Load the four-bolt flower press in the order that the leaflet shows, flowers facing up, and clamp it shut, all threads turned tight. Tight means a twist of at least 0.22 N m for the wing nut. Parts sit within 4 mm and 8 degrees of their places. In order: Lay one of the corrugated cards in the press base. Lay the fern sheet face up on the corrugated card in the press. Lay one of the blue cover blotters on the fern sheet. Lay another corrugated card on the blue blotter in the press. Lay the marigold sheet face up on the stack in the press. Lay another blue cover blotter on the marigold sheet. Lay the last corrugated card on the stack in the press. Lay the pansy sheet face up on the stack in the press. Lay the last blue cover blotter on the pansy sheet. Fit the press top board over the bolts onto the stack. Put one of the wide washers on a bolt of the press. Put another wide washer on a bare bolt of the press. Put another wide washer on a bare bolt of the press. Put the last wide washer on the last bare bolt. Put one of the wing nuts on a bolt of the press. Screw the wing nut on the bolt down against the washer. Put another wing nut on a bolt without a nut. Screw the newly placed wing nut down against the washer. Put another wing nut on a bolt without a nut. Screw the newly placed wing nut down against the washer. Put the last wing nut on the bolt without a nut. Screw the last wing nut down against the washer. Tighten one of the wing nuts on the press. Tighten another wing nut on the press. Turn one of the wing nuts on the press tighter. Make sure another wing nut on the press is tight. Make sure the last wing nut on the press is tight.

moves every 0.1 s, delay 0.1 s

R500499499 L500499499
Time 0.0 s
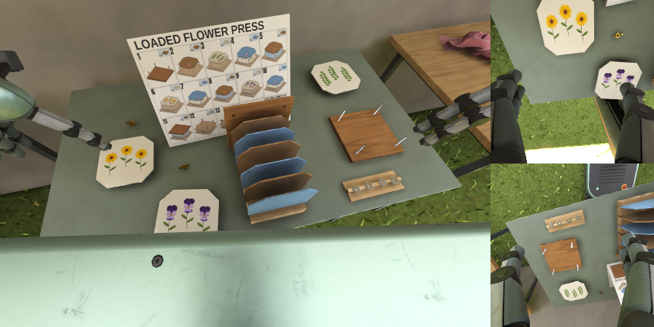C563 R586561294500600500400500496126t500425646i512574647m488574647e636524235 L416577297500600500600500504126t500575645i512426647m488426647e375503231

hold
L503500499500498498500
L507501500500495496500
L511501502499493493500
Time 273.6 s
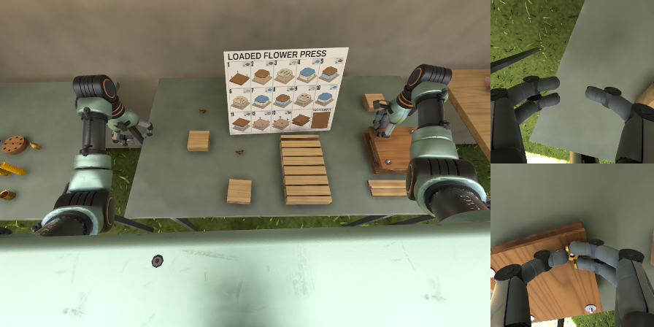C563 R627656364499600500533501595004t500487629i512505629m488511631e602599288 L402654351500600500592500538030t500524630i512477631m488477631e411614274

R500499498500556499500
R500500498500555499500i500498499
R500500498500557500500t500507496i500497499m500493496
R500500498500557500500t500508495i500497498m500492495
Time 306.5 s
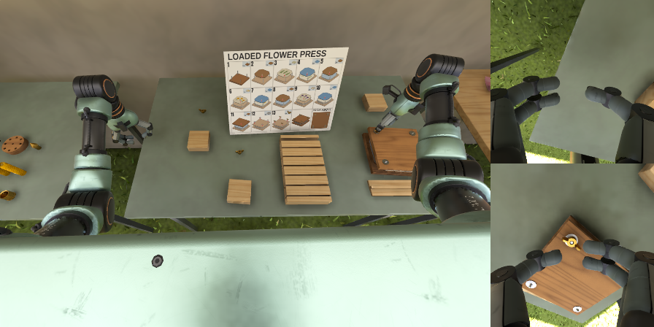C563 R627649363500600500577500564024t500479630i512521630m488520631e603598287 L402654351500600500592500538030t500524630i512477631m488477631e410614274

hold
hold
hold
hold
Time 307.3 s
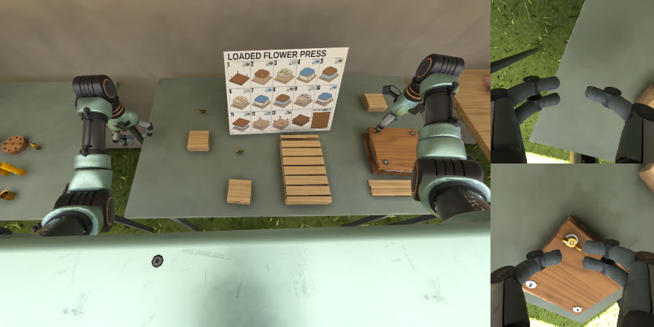C563 R627649363500600500577500564024t500479630i512521630m488520631e603598287 L402654351500600500592500538030t500524630i512477631m488477631e410614274

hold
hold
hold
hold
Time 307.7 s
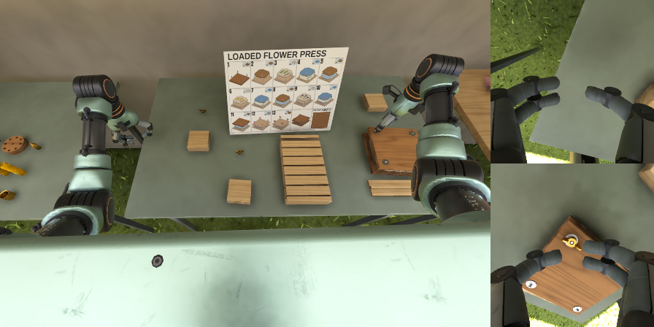C563 R627649363500600500577500564024t500479630i512521630m488520631e603598287 L402654351500600500592500538030t500524630i512477631m488477631e410614274

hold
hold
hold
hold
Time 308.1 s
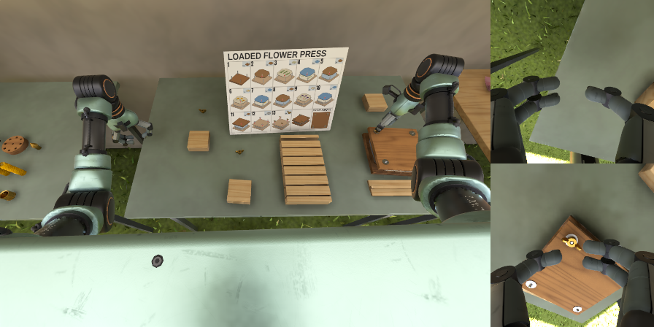C563 R627649363500600500577500564024t500479630i512521630m488520631e603598287 L402654351500600500592500538030t500524630i512477631m488477631e410614274

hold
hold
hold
R474495497500509500500 Lt500497500i500503500m500503500
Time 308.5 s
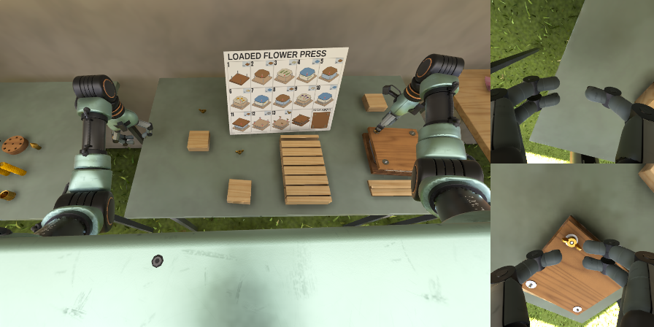C563 R627649363500600500577500564024t500479630i512521630m488520631e603598287 L402654351500600500592500538030t500524630i512477631m488477631e410614274

R448491496500519500500 Lt500497499i500502499m500502499
R438492495500523500500 Lt500497500i500502500m500502500
R437496495500523500500 Lt500498499i500501499m500501499
R437502495500524500500 Lt500497499i500502499m500502499
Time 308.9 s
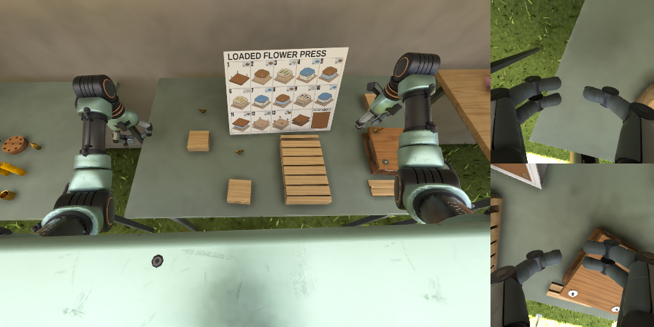C563 R606646362500600500591500542024t500479630i512521630m488520631e598604285 L402654351500600500592500538025t500522629i512479630m488479630e411614274

R439507495500524500500 Lt500501500i500501500m500501500
R441509495500523501500 Lt500499500i500502500m500502500
R439511495500523501500 Lt500501501i500500501m500500501
R439512495500523500500
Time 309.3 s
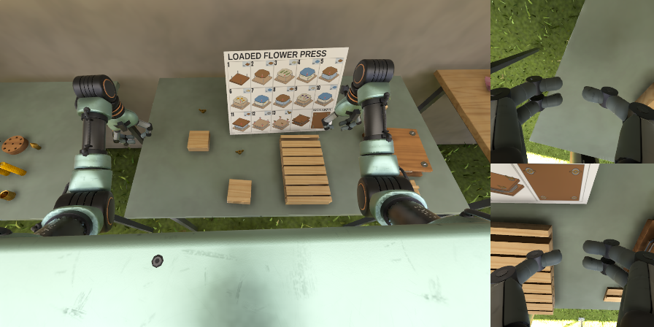C563 R579650360500600500600500508024t500479630i512521630m488520631e581614284 L402654351500600500592500538023t500521629i512481630m488481630e411614274

R441512495500522500500
R440512496500523500500 Lm500499500
R445510496500521500500
R465506497500513500500
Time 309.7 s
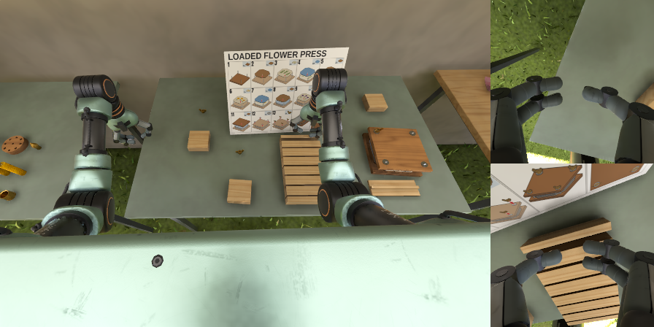C563 R553655358500600500596500473024t500479630i512521630m488520631e559618282 L402654351500600500592500538023t500521630i512480631m488480631e411614274

R489502498
hold
R503500499500500501500
R502499499
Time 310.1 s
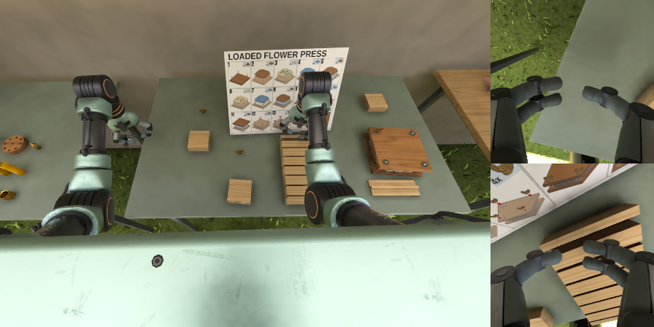C563 R547656358501600500594499466024t500479630i512521630m488520631e551618281 L402654351500600500592500538024t500521630i512480631m488480631e411614274

hold
hold
hold
L501498499
